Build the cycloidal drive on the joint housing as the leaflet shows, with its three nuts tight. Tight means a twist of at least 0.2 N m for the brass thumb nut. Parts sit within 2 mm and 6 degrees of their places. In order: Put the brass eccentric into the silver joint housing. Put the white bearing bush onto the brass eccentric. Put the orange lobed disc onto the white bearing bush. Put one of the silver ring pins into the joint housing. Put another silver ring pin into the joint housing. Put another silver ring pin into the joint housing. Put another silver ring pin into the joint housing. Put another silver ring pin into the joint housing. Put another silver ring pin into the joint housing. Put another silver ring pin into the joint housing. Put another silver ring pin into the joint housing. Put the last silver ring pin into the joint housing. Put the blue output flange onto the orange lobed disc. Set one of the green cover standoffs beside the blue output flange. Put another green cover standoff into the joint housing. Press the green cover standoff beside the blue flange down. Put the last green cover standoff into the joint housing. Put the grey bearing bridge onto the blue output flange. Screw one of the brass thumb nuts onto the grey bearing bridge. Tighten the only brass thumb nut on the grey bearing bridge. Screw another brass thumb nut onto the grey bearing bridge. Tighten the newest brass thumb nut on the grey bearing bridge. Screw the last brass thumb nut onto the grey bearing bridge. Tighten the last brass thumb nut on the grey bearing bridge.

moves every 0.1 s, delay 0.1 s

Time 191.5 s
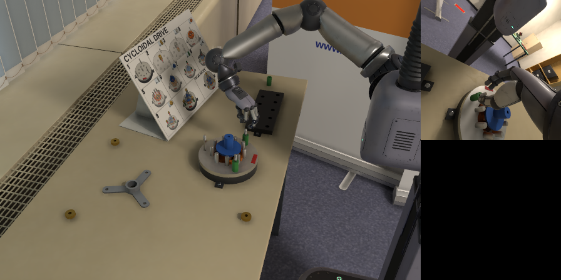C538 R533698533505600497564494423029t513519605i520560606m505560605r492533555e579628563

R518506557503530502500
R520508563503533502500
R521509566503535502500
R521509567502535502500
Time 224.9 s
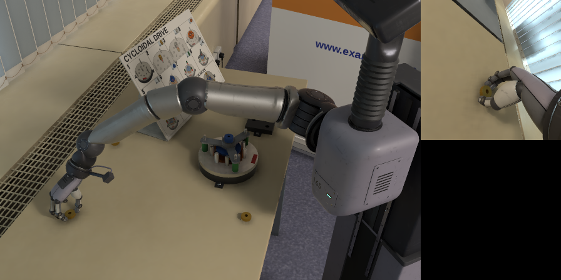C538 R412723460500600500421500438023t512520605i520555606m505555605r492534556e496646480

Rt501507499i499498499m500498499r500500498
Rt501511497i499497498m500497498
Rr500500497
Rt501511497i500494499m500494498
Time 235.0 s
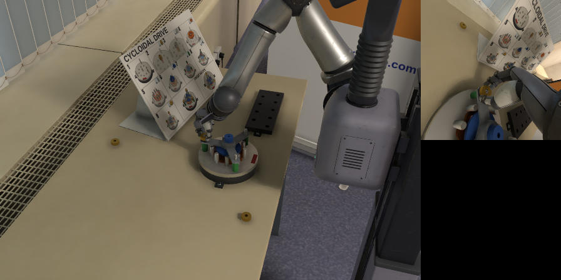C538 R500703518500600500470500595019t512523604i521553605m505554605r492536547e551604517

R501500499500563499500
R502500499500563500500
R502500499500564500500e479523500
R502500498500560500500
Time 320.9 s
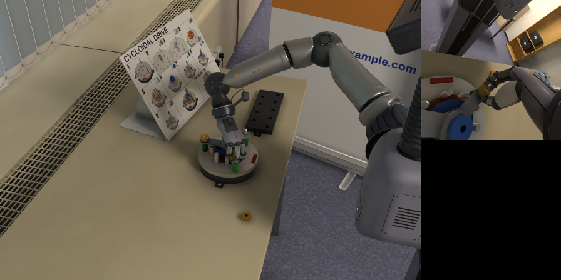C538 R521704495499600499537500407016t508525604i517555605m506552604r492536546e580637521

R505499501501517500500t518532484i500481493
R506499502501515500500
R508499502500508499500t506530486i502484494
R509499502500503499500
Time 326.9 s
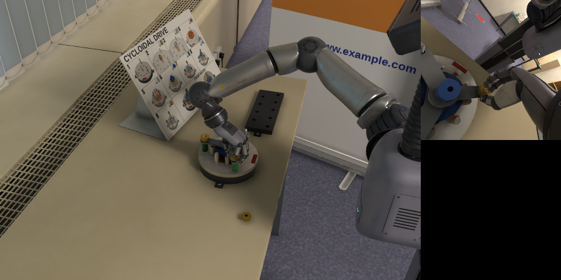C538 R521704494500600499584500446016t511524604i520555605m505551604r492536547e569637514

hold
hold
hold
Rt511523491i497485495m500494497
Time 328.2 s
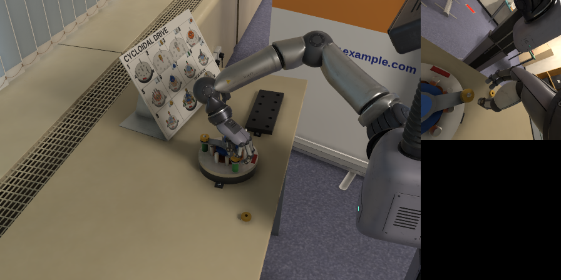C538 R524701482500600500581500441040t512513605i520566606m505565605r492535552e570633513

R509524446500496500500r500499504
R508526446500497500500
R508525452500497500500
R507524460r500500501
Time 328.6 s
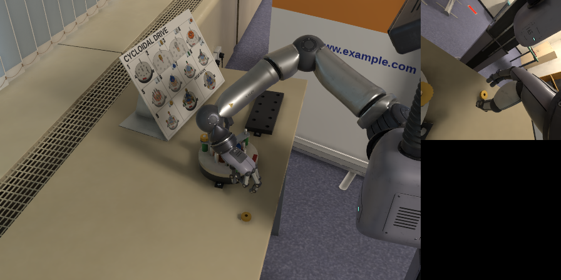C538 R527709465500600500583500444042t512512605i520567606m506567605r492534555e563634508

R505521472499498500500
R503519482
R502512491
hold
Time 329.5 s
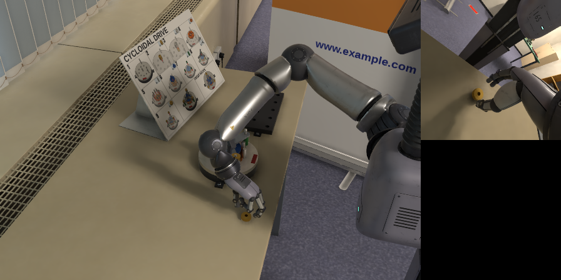C538 R528717457500600499584500446043t512512605i520567606m506567605r492534555e559638505

R500517499t501504499i500498499m500499500
R500517499t501509499i500496500m500497500r500500498
R500512499t500501500m500499500r499500500
R501506499t500504500i500497500m500497500r500500499
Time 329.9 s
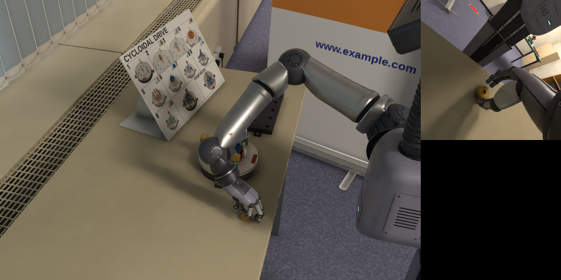C538 R528723457500600500584500446033t513518604i520563605m506564605r492534554e557641504

Rt500498500i500499500m500498500r500500501
R501500499
hold
Rt500504500i500495500m500495500
Rt500504500
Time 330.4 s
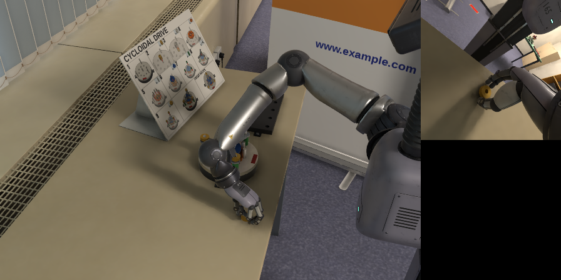C538 R528723457500600500584500446032t513517604i520561605m506561605r492534555e557641504

Ri500494500m500495500
Rt500504500i500494500m500495500
Ri500494500m500495500
Rt500499500i500499500m500495500
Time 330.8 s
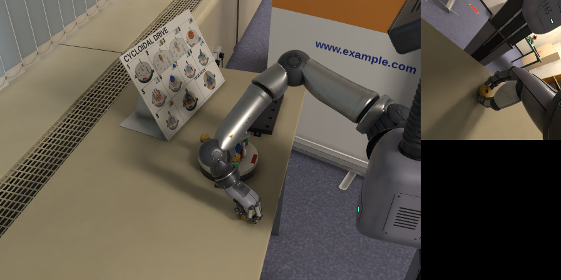C538 R528723457500600500584500446022t513520605i520555606m506555606r492534555e557641504

Rt500502499i500498499m500499499
Rt500508499i499496499m500499499r500500499
R500494500t501511498i499495499m500499499r500500497
R500484500t501508499i499496499
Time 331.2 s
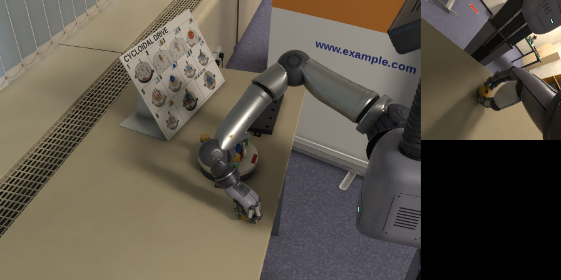C538 R528723457500600500584500446022t513521604i520555606m506555605r492534554e557641504

R501471504i499495499m500497499
R501461510500501500500r500500498
R501456521500503500500t501507499m499496499r500500498
R502456534500504500500
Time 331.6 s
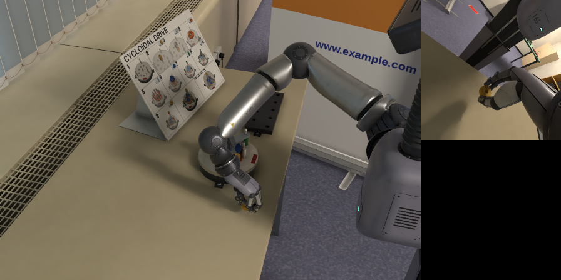C538 R528711461500600500583500445021t513521605i520555606m506555605r492534551e562635507

R503461546500505500500t500508498r500500498
R503468554500505500500t500510498i500494498m500497499r500500498
R503476559500506500500t500511497
R503482561501507499500m500496498r500501498
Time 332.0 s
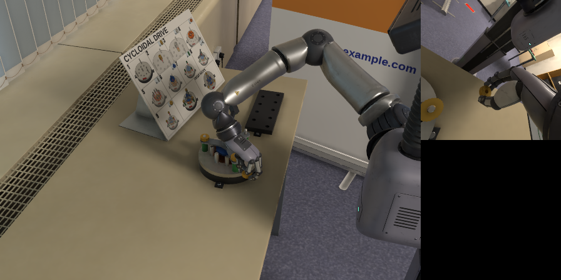C538 R529699480499600499580500439021t512521605i520554606m505554605r492534549e574631515

R503486563501507499500
R503488563501506500500
R503490563501506500500
R503491562501506500500t501510498r500501499
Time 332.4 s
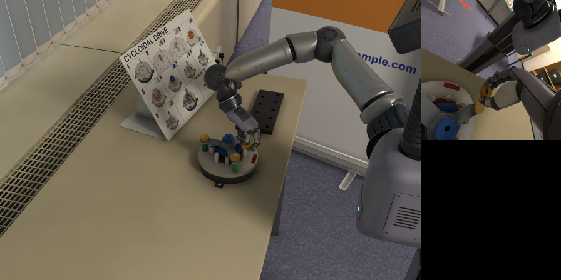C538 R530694503499600500574500433020t512521604i521554605m505554605r492535548e581633520

R503495557501506500500
R503500550501505500500
R502506538501504499500
R501512525501503499500
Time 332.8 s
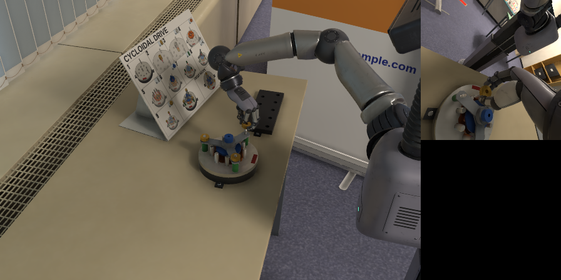C538 R531694521500600500570500428020t512521604i521554605m505554605r492536547e582636522

R501512513
hold
hold
R500500499
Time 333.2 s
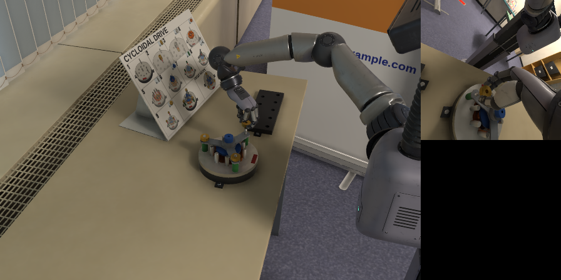C538 R531697525500600500568500427020t512521604i521554605m505554605r492536547e582638522

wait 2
R500501498
R500503498
R500505498
R500505499t502510497i498494498
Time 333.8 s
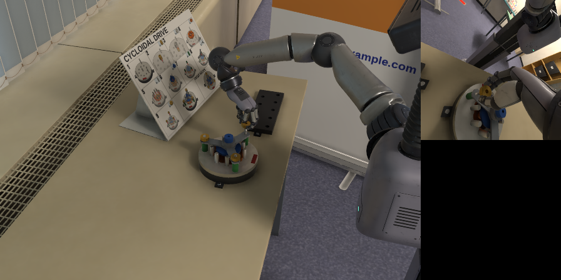C538 R531698525500600500568500427020t512521604i521554605m505554605r492536547e581638522

R500505499
R501505499
R501504499
hold
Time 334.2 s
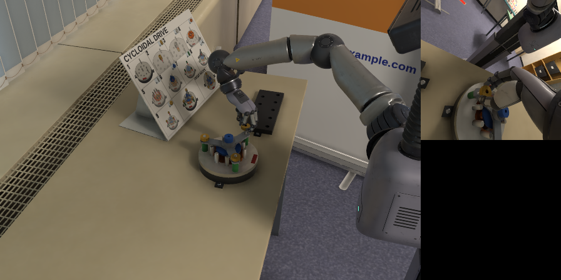C538 R531701525500600500569500427020t513521604i520554605m505554605r492536547e581639522

R500500499
hold
hold
R500501499500500501500t501518495i499489497m500493498r500500501
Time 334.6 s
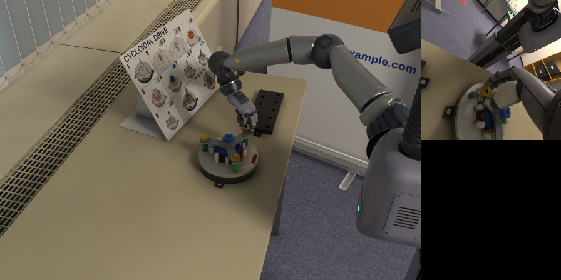C538 R531701525500600500568500427020t514521604i520554605m505554605r492536547e581639522

R500504499t502528489i498484494m500488495
R501506499t503532487i497482494m500486494
R501507499500503500500t503532486i497482493m500485493r500500499
R501504499500520500500
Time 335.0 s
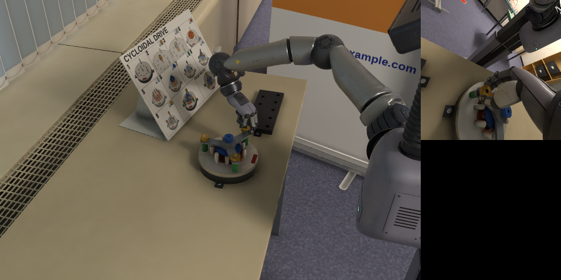C538 R531703525499600500568500427018t513523604i520554605m505554605r492536548e581640523

R500501499500540500500
R501500499500554501500t503530487m499486494
R501500499500558500500t504528489i496484494m499487495
R500500499500559500500t504526490i496486495m499488495r500501500
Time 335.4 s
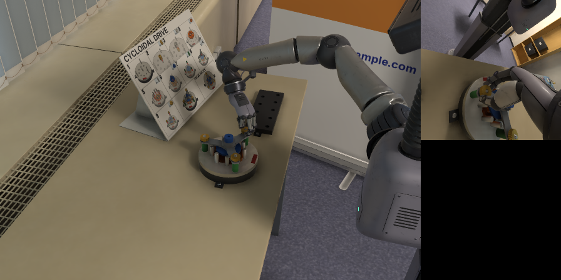C538 R531703525499600501527501404018t511523604i521553605m506554605r492536547e592641527

R500500499499559500500t505524491i496487495m499489495
R500500500500560501500t505522492i497488496m499490496
R501500500500556501500t505521493i498488496
R500500499499539501500
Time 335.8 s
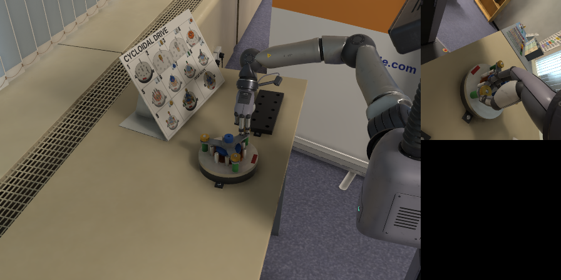C538 R531703525500600501456501410019t512523604i520554605m505554605r492537547e611645530

Rt504522492i498486495m499488495
R500500499500506500500t504523491i497485495
Rt504524491
Rt504526490i497484494m500488495
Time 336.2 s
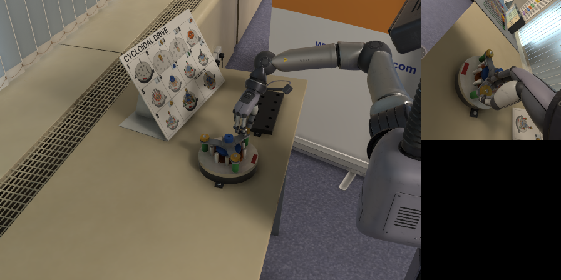C538 R531703525500600500434500424019t513523604i520554606m504554605r492537547e615648531

Rt503527489m500487495
R500500499500499500500t502521493i498487496m500490496
R500500499500497500500t501507498i499496499m500497499
R501500499500491500500t500499500i500501500m500501500
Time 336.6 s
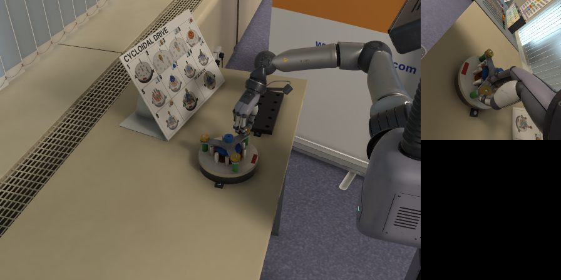C538 R531703525500600500435500424019t513522604i520554606m504554605r492537547e615648531

R501500499501473499500t500498500i500502500m500502500
R501500499501454499500t500497500i500503500m500503500
R500500499500441500500t500496500i500504500m500503500
R499500498499436500500t500495500i500507499m501506499r500499504
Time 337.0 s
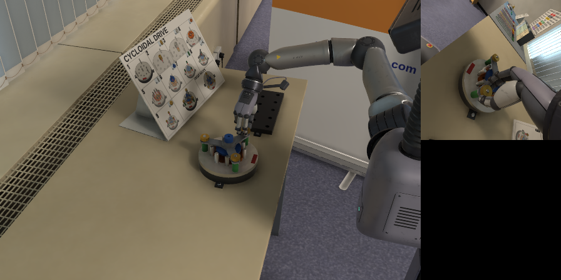C538 R531704525500600501477501403026t513519604i520558606m504558605r492537547e602642529

R499499498499434500500t499496500i500505499m501506499r500497505
R499499498499434500500m501504500r500498505
R499499498500435500500r500499505
R500499498500435500500
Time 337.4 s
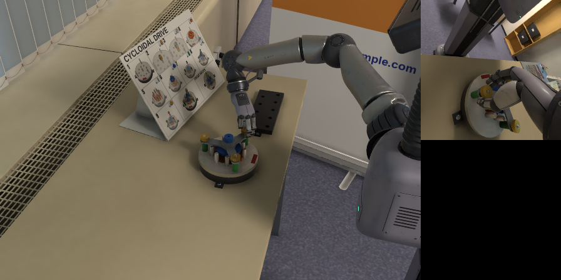C538 R531704525499600500546500411035t513516604i520563605m505563605r492534552e583640524

R500499498500435500500m500499500r500500503
R500499499500435500500
R500498499500435500500e490485489
R500498499501435500500
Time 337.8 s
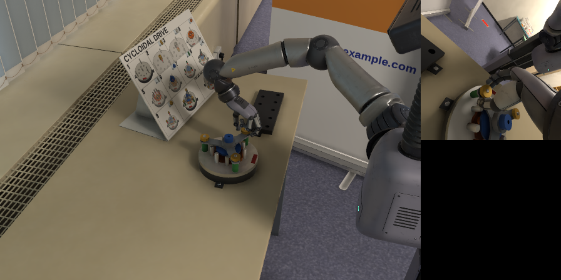C538 R531704525499600499598501482035t513516604i520563605m505563605r492534555e576637519

R501498499501435500500
R501499499500435500500
R501499499500435500500
R500499499500436500500
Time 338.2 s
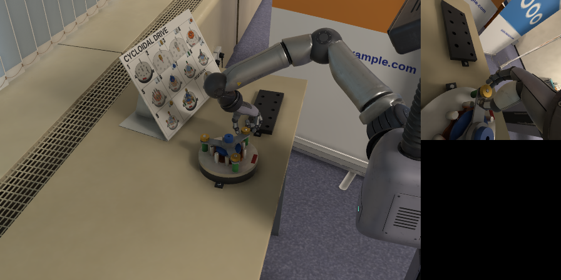C538 R531704525500600499581501559035t513516604i520563605m505563605r492534555e580631519

R500499499500436500500
R500499499501435500500t500504500i500497500m500496500
R500499498501435500500t500511500i500489500m500490500
R500499498501438500500t500507499i500497500m500497499
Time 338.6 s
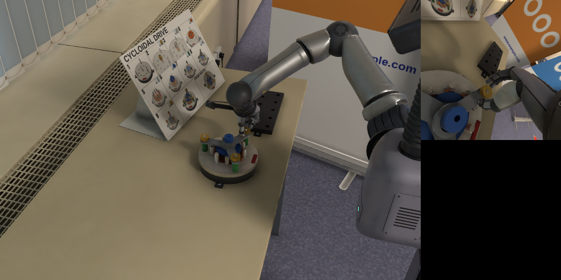C538 R531704525500600499523501597032t513517604i520562605m505561605r492534555e594630524

R500498498500453500500t500501500i500499500m500498500
R500498498500474500500t500499500i500499500m500499500
R500498499500507500500t501513497i499492499m500492498r500500499
R500499499500536500500t502525491i499486496m499487495r500500497
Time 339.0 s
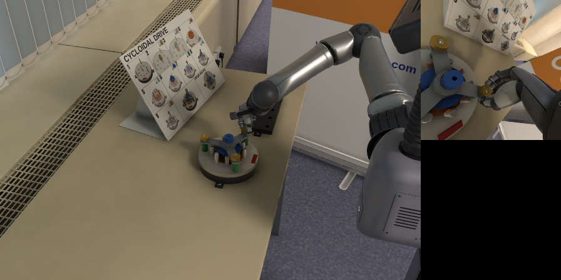C538 R531703525500600499472501596024t513520604i520558605m505557605r492534555e603633527

R499499499500554500500t503532487i498484495m499484493
R499499499501560500500t503528489i498486495m499487494
R499499499501561500500t505529488i498485495m500486494r500500498
R500499499500562500500t506530487i498484495r500500498
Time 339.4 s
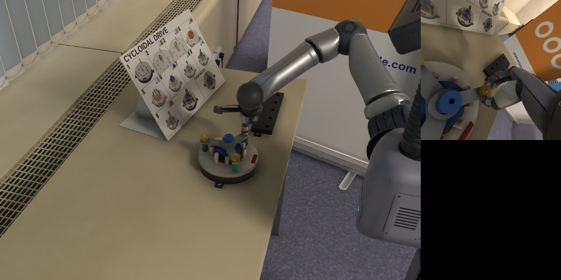C538 R531703525500600500543500590018t510524604i520555605m504554604r492534552e587629521

R500499499500562500500r500500498
R500499499500562500500t507530486r500500498
R500499500500562500500
R500499500500562500500t508529488i496485495m500487495r500500498
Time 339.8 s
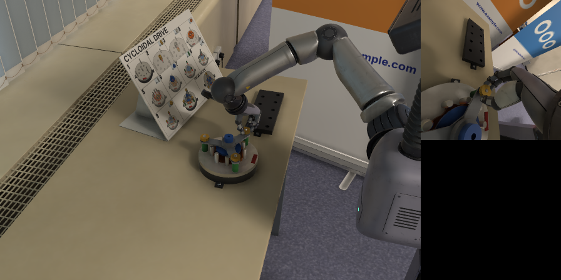C538 R531703525500600500590501544017t510524604i521555605m505554604r492534550e578632518

R500499500500562500500t508527489i496486495m500488495r500501498
R501499500500562500500
R501499500500562500500t507525490i497486495m500489495
R501499500500562500500t506524491i498487495m500490496r500501499
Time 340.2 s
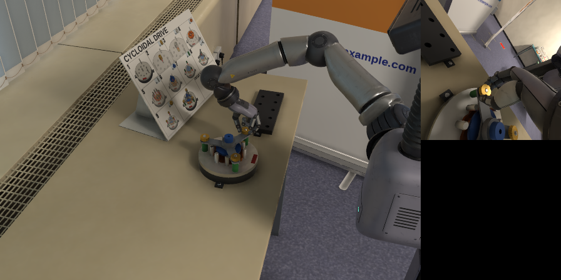C538 R530703524499600500592501461018t513523604i520555605m505553605r492535548e576636519

R501499500500562500500t505523491m500491496
R502499500500562500500
R502499501499562500500t504524491
R503499500499562501500t504527489i498485495m499490496
